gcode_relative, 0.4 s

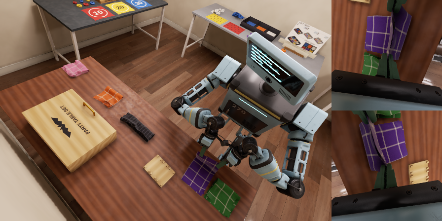R 468 -57 119, 39 20 -90, 92 2 40, 2. L 457 52 119, 39 -21 -90, -92 0 -40, 2. Base. Camera 1051 -56 1005, -57 -30 -76, -64 75 19

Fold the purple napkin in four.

T1 G91 G1 X22.3 Y2.5 Z-6.8 A0.0 B7.4 C0.0 S0.0
T2 G91 G1 X20.3 Y2.4 Z-6.5 A-0.2 B7.0 C0.0 S0.0
